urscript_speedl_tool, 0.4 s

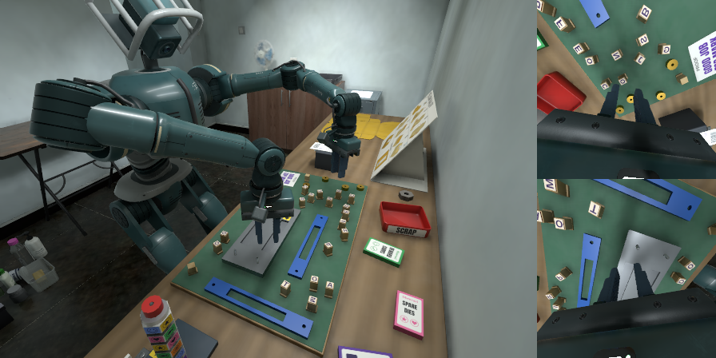R -12 423 451, 0 100 0, -100 0 -9, 26. L 210 395 711, 0 100 0, -40 0 92, 26. Base. Camera 511, -1 51 86, 100 2 0

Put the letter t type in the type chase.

speedl(in_tool([0.008, -0.004, 0.000, 0.00, 0.00, -0.07]), a=5) # right
rq_move(194) # right
speedl(in_tool([-0.002, -0.002, 0.000, 0.00, 0.00, -0.11]), a=5) # left
rq_move(194) # left
set_base([0.000, 0.000, 0.000])
